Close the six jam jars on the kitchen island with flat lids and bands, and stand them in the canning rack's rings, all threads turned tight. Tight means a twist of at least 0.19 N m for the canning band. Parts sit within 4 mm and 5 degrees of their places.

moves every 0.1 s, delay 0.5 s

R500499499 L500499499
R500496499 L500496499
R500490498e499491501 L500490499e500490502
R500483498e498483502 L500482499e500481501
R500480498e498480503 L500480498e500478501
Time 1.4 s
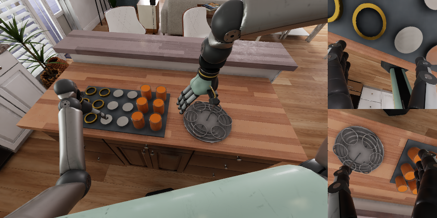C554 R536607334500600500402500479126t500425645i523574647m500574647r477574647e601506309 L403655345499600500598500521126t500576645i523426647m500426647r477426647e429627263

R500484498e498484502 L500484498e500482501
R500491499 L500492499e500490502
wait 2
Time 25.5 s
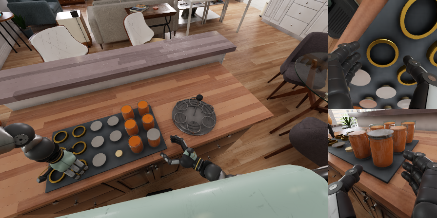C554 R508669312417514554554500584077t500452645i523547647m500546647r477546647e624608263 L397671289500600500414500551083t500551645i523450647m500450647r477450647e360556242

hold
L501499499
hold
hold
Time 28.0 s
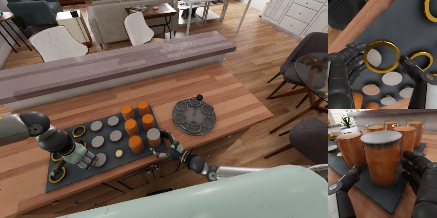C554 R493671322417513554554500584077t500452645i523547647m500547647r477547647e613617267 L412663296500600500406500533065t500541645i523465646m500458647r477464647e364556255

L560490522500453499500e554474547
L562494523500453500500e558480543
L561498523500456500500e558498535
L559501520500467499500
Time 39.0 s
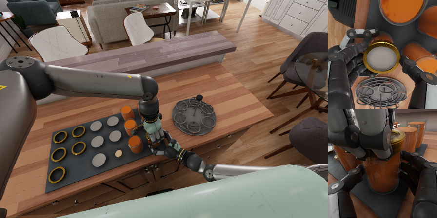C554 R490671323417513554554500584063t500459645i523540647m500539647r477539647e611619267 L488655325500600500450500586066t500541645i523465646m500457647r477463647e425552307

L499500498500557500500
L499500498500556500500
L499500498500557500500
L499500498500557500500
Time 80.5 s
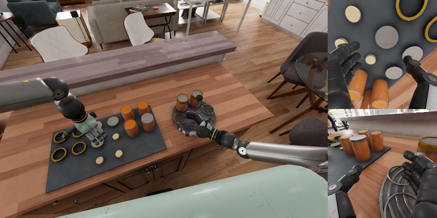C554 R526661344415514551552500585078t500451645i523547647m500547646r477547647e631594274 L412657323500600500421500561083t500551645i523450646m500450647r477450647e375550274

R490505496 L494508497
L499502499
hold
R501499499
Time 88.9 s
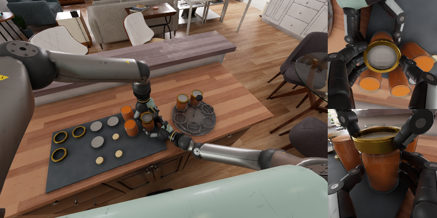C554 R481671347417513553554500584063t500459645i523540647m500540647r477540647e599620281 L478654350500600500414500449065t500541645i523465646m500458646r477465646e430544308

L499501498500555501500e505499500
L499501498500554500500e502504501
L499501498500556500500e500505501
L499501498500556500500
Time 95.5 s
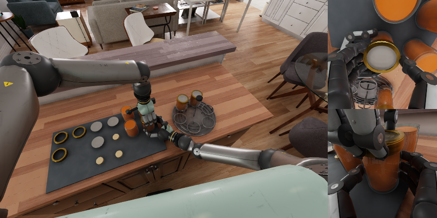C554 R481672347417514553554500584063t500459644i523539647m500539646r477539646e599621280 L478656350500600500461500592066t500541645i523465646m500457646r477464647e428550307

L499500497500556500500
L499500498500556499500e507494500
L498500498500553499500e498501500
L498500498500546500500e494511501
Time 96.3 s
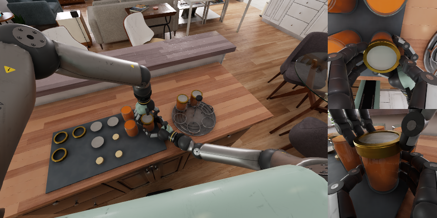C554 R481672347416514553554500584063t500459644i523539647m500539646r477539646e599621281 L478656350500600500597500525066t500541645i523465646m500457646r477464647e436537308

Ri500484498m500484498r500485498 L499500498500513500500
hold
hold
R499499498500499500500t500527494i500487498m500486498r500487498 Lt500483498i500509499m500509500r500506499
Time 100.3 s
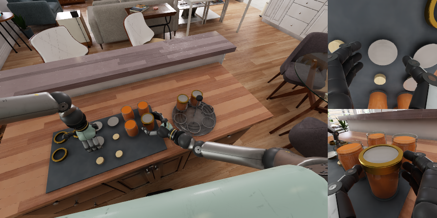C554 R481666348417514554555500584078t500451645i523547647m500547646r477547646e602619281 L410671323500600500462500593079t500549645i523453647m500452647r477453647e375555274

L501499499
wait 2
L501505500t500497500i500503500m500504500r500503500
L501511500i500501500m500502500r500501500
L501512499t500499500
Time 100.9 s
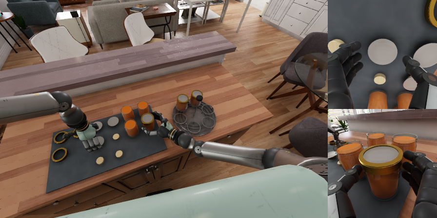C554 R481666348417514554555500584078t500451645i523547647m500547646r477547646e602619281 L410671323500600500462500593079t500549645i523453647m500452647r477453647e375555275

L501510499m500501500
L500505499t500498500i500502500m500502500r500501500
Lt500500499i500501500
Lt500499500m500501500
Lt500498500i500502500m500502500r500502500
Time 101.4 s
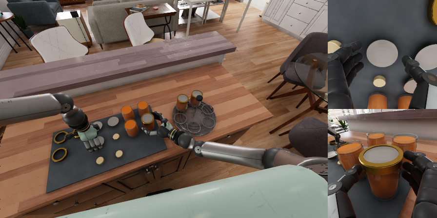C554 R481666348417514554555500584078t500451645i523547647m500547646r477547646e602619281 L411674323500600500463500593075t500547645i523454647m500455647r477454647e376557275

Rt500502500i500498500m500498500r500498500 Lr500501500
Rt500505500i500495500m500495500r500494500 Lt500495500i500505500m500505500r500505500
Rt500509500i500491500m500491500r500491500 Lt500495500i500505500m500505500
Rt500511500i500489500m500489500r500489500 Lt500495500i500505500m500505500r500505500
Rt500509500i500490500m500495500r500495500 Lt500495500i500504500r500505500
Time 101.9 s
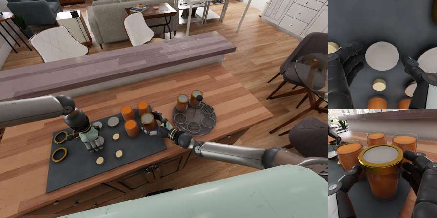C554 R481666348417514554555500584078t500451645i523547647m500547646r477547646e602619281 L411676323500600500462500593073t500547645i523455647m500456647r477455647e377559276

Rt500504500i500498500m500498500r500498500 Lt500498500i500501500m500501500r500501500
Rt500516497i500493499m500493499r500493499
Rt500527494i500487498m500487498r500487498 Lt500497500i500501500m500503500r500500499
Rt500530493i500484498m500484498r500484498 L501498499m500504500
Rt500531492i500482497m500482497r500482497 L503490500r500501500
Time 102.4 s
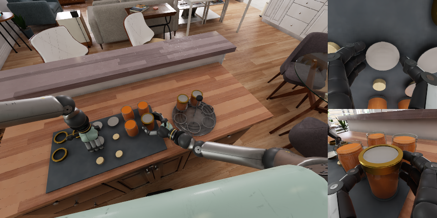C554 R481666348417514554555500584066t500457645i523541647m500541647r477540646e602619281 L411676323500600500462500593064t500542645i523460647m500460647r477460647e377559276

R501497499 L508480502
R504491499 L521472508
R508484500500501500500t500530493 L535467513
R520481502500503500500 L545465516e523484526
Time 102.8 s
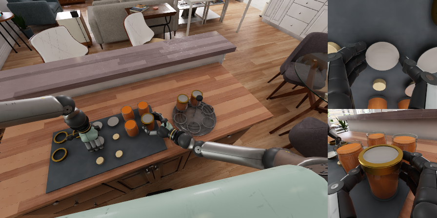C554 R481666348417514554555500584063t500459645i523541647m500540646r477540646e602619281 L411676323500600500462500593064t500541645i523462647m500460647r477461647e377559276

R532482503501505501500 L549464517e529483528
R545485505501507501500 L551465518e533484529
R552488506500507500500e530478491 L551470517
R557491506500506500500e531473492 L548480517
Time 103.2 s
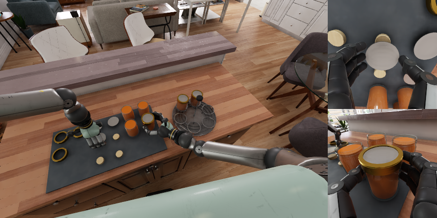C554 R482664348417514554555500584063t500459644i523540647m500540646r477539646e603619281 L417667326500600500462500593063t500541645i523462647m500460647r477462647e378555277

R556491506501504501500 L542491515
R552494506500506500500 L532501511
R545494507501509500500 L521504507
R533496507501509500500 L509502502
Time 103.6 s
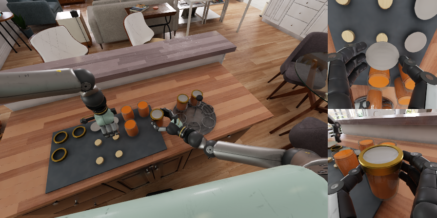C554 R497657350422514561562500579063t500459644i523540647m500540646r477539646e613613278 L438652334500600500462500593063t500541645i523462647m500460647r477462647e388547288

R521498509500507500500 L501500499
R509499511500505500500 L498499499501500500500
R499501511
R497500507
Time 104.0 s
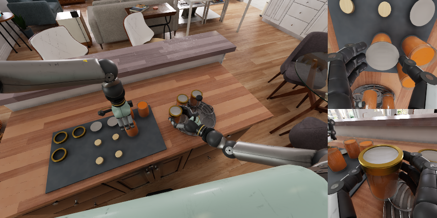C554 R520655353428514568569500573063t500459644i523540647m500539646r477539646e625601274 L454649340499600499462500593063t500541645i523462647m500460647r477462647e402546298

hold
hold
hold
hold
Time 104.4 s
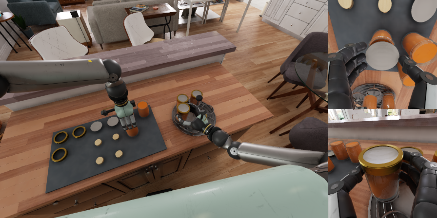C554 R529655358434514574575500566063t500459644i523540647m500539646r477539646e628599272 L456650341500600500462500593063t500541645i523462647m500460647r477462647e404547299

hold
R498498499 L498500498
R497498498 L497500498
R498498498
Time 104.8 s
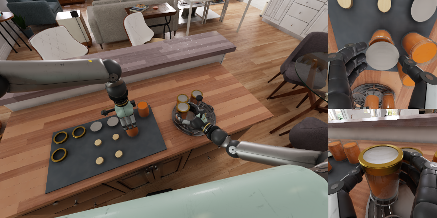C554 R528656360434514574575500566063t500459644i523540647m500539646r477539646e627600272 L456650341499600500463500593063t500541645i523462647m500460647r477462647e404547299

hold
hold
R499499500 L500503498
R498501501 L500507498
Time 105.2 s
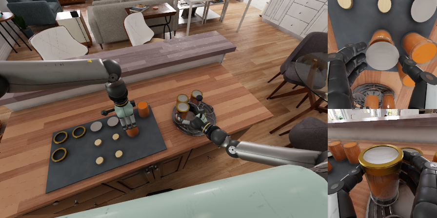C554 R528655360435514574575500566063t500459644i523540647m500539646r477539646e627600272 L455650341499600500462500593063t500541645i523462647m500460647r477462647e404547299

R498506501 L500509497
R499511500e493507503 L500509497
R499514498e492508503 L500508498
R499514498e491510502 L500507498
R499515498 L500504498
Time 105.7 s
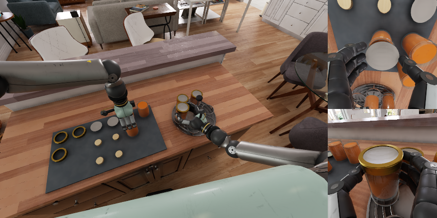C554 R528656360434514574575500566063t500459644i523540647m500539646r477539646e626601272 L455650341499600500462500593063t500541645i523462647m500460647r477462647e404548299

R499512499
R499506499
hold
hold
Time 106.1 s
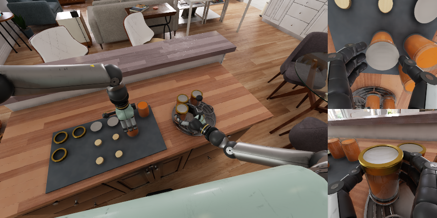C554 R528661360434514574575500566063t500459644i523540647m500539646r477539646e624603273 L456655341499600500462500593063t500541645i523462647m500460647r477462647e405550299

R500499498t500523496i500486499m500487499r500487499 L499500498500499500500t500498500m500503500
Rt500508500i500495500m500495500r500495500 Lt500499500m500501500
Rt500499500i500501500m500501500r500501500 L499499499500498500500t500501500m500499500
L500499499i500499500r500499500
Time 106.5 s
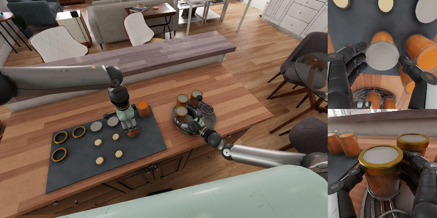C554 R528666360434514574575500566063t500459644i523540647m500539646r477539646e621607272 L456656341499600500462500593063t500541645i523462647m500460647r477462647e405551300

R499499499i500501500m500501500r500501500 L500500499500499500500t500502500i500498500m500499500r500498500
R499499499500499500500t500500499i500501500m500501500r500501500 L499500499500498500500m500499500
Rt500498500i500503500m500503500r500503500 Lt500504500i500496500m500497500r500496500
R500499498t500494500i500506500m500506500r500507500 L498497498t500507500i500492500m500493500r500492500
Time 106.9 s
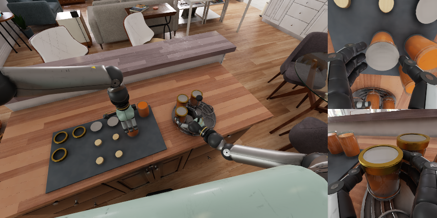C554 R528666360434514574575500566064t500458645i523541647m500540647r477540646e621607272 L456656341499600500461500592063t500541645i523462647m500460647r477462647e405551300

R505498491t500493500i500505500r500505500 L495489497501499500500t500509500i500489500m500491500r500490500
R511497483t500496500i500503500 L489482495m500494500
R512496472m500501500 L474482488500496500500
R508495464501501500500 L458485482500492500500m500499500
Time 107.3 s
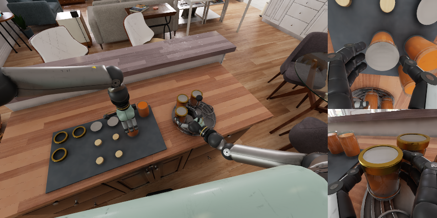C554 R528666361434514574574500567068t500456644i523542647m500542647r477541646e622607273 L456656341499600500459500591066t500543645i523461647m500459647r477461647e405551300

R493496461501502500500 L446493478500483499500
R476498462e496509491 L439500476500474499500
R460501468500499500500 L437507476499468500500
R450503475500496500500 L439512477499466500500e465506462
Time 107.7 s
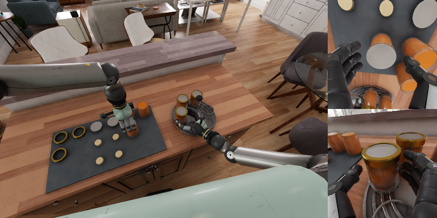C554 R530666357434514574574500567078t500451644i523547647m500547647r477546646e624605270 L454652340499600500458499591080t500550645i523452647m500451647r477452647e402549298

R445505481500493500500 L441515477500465501500e468507462
R442505485500491500500 L441517476500464501500e472510459
R442505487500490500500 L441518476500464500500e475510461
R443506489500490500500 L442518476500466500500
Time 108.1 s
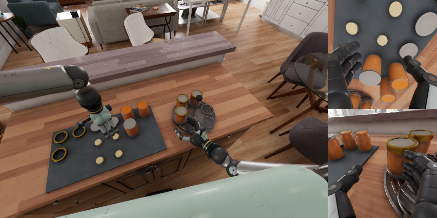C554 R526665340435514575575500566078t500451644i523547647m500547647r477546646e626604265 L429649330500600500432500573083t500551645i523450647m500451647r477451647e384548285

R447505491500490500500 L442517476500467500500
R455504492500491500500e473510514 L443518476500471501500
R466503493499493500500 L446518478500480501500
R479502496499495500500 L454518481500489500500
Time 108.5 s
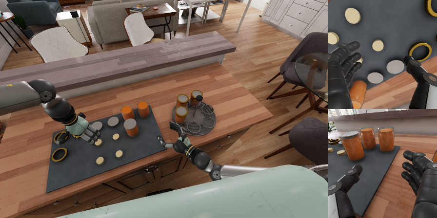C554 R502667332427514567568500573078t500451644i523547647m500547647r477546646e617614266 L403656320500600500404500528083t500552645i523450647m500451647r477451647e370551267

R491501497 L469517486500495500500
L483514492
R502499499500499500500 L494507497
L499501499
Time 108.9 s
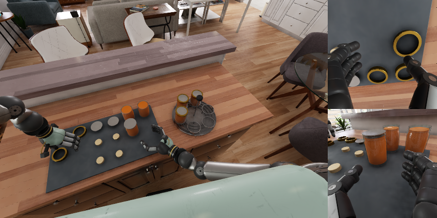C554 R480669328419513557557500582078t500451644i523547647m500547647r477546646e605623271 L378665309500600499402500481083t500552645i523450647m500451647r477451647e363555250

hold
L501499499
hold
hold
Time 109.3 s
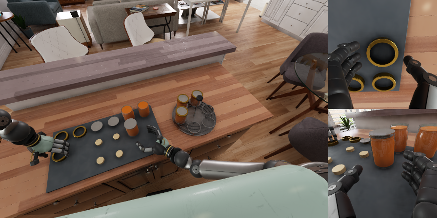C554 R476670327417514554554500584078t500451644i523547647m500547647r477546646e601624273 L365672304501600499403500475083t500552645i523450647m500451647r477451647e361558244

L503498499
R503499500 L504498500
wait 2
L502499499
hold
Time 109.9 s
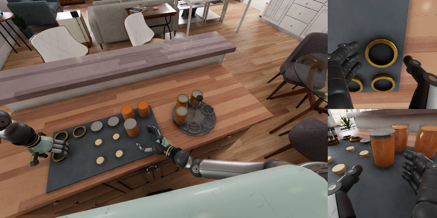C554 R476670327417514553554500584078t500451644i523547647m500547647r477546646e601624273 L365672304500600499403500475083t500552645i523450647m500451647r477451647e361558244

L501500499t500497500i500501500m500501500r500501500
L500505500t500493500i500505500m500505500r500505500
L500510501t500490500i500508500m500508500r500508500
L500512502t500489500i500511500m500511500r500511500
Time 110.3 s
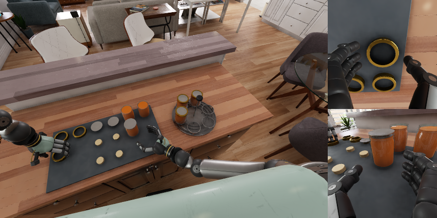C554 R476670327417514553554500584078t500451644i523547647m500547647r477546646e601623273 L366672305500600499403500475083t500552645i523450647m500451647r477451647e361558244

L501511501i500512500m500512500r500512500
L501506500t500504500i500507500m500506500r500506500
Lt500497500i500501500m500504500r500501500
L501500498t500486498i500503499m500508499r500503499
R500500500 Lt500477497i500507499m500510499r500507499
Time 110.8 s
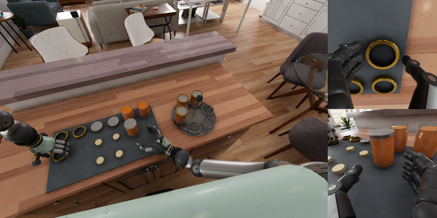C554 R476670327417514553554500584078t500451644i523547647m500547647r477546646e601624273 L365675305500600499403500475075t500547645i523454647m500454647r477454647e362559246

R494502505 Lm500511499
R487503510 L502498499t500475495i500513498m500520497r500513498
R481503513 L504489501m500521497r500514498
R479503514 L509480503
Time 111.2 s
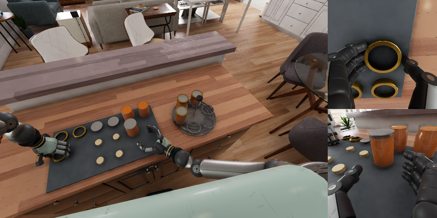C554 R476670327417514553554500584078t500451644i523547647m500547647r477546646e601623273 L365678306500600499403500475068t500545645i523463647m500459647r477463647e362561247

R478502515 L524476508500496501500
R479501514 L540476514500491501500e504492514
R483500512 L551477519500482500500e508495525
R486499511 L558477521500472500500e511497530
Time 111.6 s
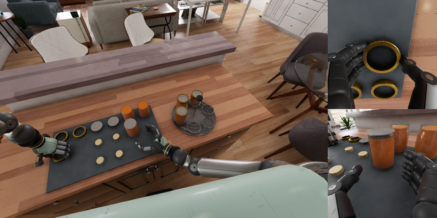C554 R473671330417514553554500584078t500451644i523547647m500547647r477546646e598625274 L365678305500600499403500475065t500541645i523464646m500458647r477464646e362561247

R492500505 L559477521500466500500e514497534
L559477521500463500500e517499536
L559476520500461500500
L559477520500460500500e524495540
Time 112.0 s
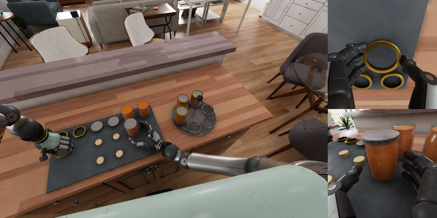C554 R463672336417514553554500584078t500451644i523547647m500547647r477546646e589628277 L375669309500600500405500469065t500541645i523465646m500458647r477465646e363558249

R501499499 L560479521500461500500e530487545
L560481522500462500500e535483545
L561485522500464500500e540483543
L561491522500468499500e544492540
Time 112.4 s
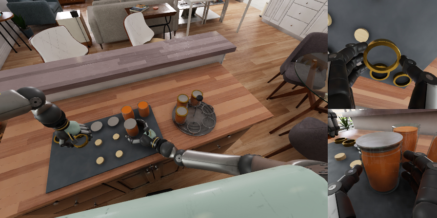C554 R458672339417514553554500584078t500451644i523547647m500547647r477546646e584629278 L400659319500600500430500428065t500541645i523465646m500458647r477465646e368556261

L557498520500477500500e542502536
L552501518500487500500e542506531
L539505512500494500500e534507521
L525504508
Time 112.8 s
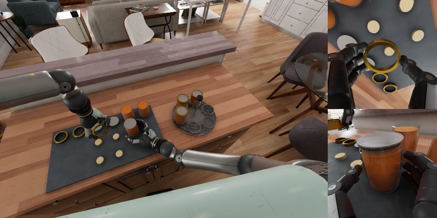C554 R458672339417514553554500584078t500451644i523547647m500547647r477546646e584629279 L425651329500600500481500402065t500541645i523465646m500458647r477465646e380552280

L511502503501500499500
hold
L499499498
hold
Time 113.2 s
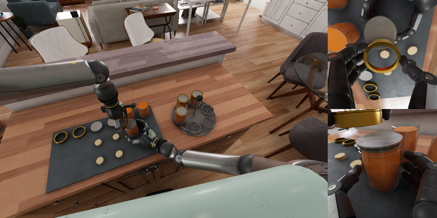C554 R458672338417514553554500584078t500451644i523547647m500547647r477546646e583629278 L449649338500600499516499401065t500541645i523465646m500458647r477465646e398550295

hold
hold
hold
hold
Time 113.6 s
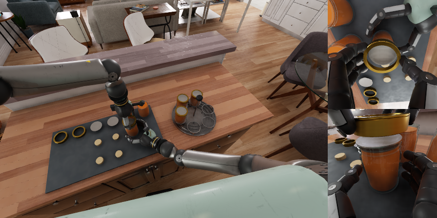C554 R458672338417514553554500584078t500451644i523547647m500547647r477546646e584628278 L456650341501600500518500402065t500541645i523465646m500458647r477465646e403551299

L498499499
hold
hold
R500499499
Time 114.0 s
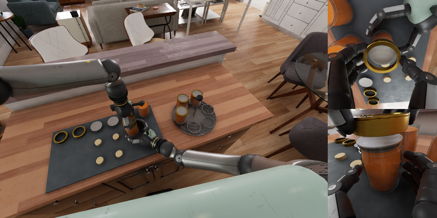C554 R458672338417514553554500584078t500451644i523547647m500547647r477546646e584628278 L456650341501600500518500402065t500541645i523465646m500458647r477465646e403551299

hold
L501500498
L501501497
L501502496
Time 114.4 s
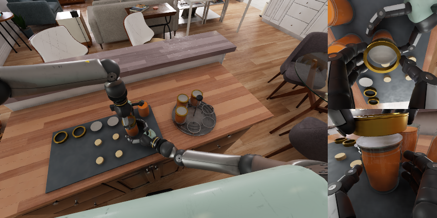C554 R458672338417514553554500584078t500451644i523547647m500547647r477546646e584628279 L456650341501600500518500402065t500541645i523465646m500458647r477465646e403551298

L501503497
L500504498
L500503499
hold
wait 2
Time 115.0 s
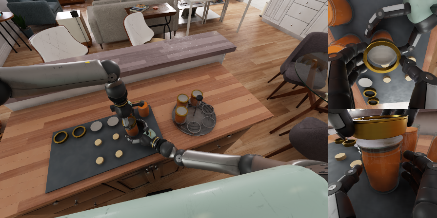C554 R458672338417514553554500584078t500451644i523547647m500547647r477546646e584628278 L456650340501600500518500402065t500541645i523465646m500458647r477465646e403552298

hold
L501501499
L501503499
L500504499
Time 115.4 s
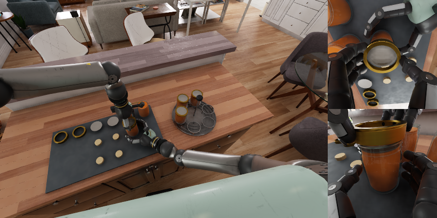C554 R458672338417514553554500584078t500451644i523547647m500547647r477546646e584628278 L456652340501600500518500402065t500541645i523465646m500458647r477465646e403552298

hold
L500500498
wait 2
Rt500503500i500499500m500498500r500498500 L501501499t500473494i500514498m500522497r500514498
Rt500506500i500495500m500495500r500494500 L500503499500502500500t500471492i500515497r500515497
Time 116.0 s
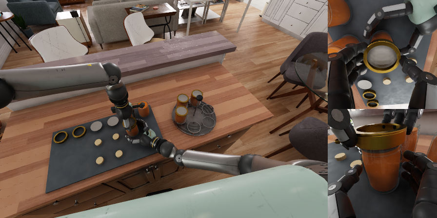C554 R458672338417514553554500584078t500451644i523547647m500547647r477546646e584629278 L456653341501600500518500402065t500541645i523465646m500458647r477465646e403553299

Rt500509500i500492500m500491500r500491500 L500502499500515500500t500470492m500523496
Rt500511500i500489500m500489500r500489500 L500501499500531500500
Rt500501500i500500499m500499500r500499500 L500501499500545500500e506488504
Rt500511500i500496500m500496500r500495500 L501501499500554500500m500522497
